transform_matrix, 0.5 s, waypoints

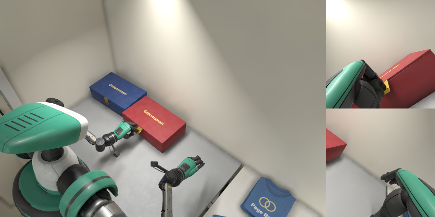R 478 -310 146, 37 1 -93, 93 0 37, 96, tips 15 -12 123, 21 104 125, 4 106 125, -12 107 122, -28 105 102. L 492 72 98, 75 -8 -66, -66 7 -75, 0, tips 21 -44 80, 18 -48 125, 6 -43 74, -10 -40 66, -22 -39 60. Base. Camera -43 -644 1205, 50 47 -73, 68 -73 -1
right matrix: -0.001 0.929 0.370 0.478 1.000 -0.002 0.008 -0.310 0.008 0.370 -0.929 0.146; gripper: 0.096; thumb: 0.015 -0.012 0.123; index: 0.021 0.104 0.125; middle: 0.004 0.106 0.125; ring: -0.012 0.107 0.122; little: -0.028 0.105 0.102
left matrix: -0.101 -0.657 0.747 0.492 -0.995 0.068 -0.076 0.072 -0.001 -0.750 -0.661 0.098; gripper: 0.000; thumb: 0.021 -0.044 0.080; index: 0.018 -0.048 0.125; middle: 0.006 -0.043 0.074; ring: -0.010 -0.040 0.066; little: -0.022 -0.039 0.060
base: 0.000 0.000 0.000

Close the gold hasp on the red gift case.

right thumb: 0.015 -0.013 0.123; index: 0.021 0.105 0.124; middle: 0.004 0.107 0.125
left matrix: -0.064 -0.660 0.749 0.497 -0.998 0.042 -0.048 0.071 0.000 -0.750 -0.661 0.086; index: 0.018 -0.048 0.124
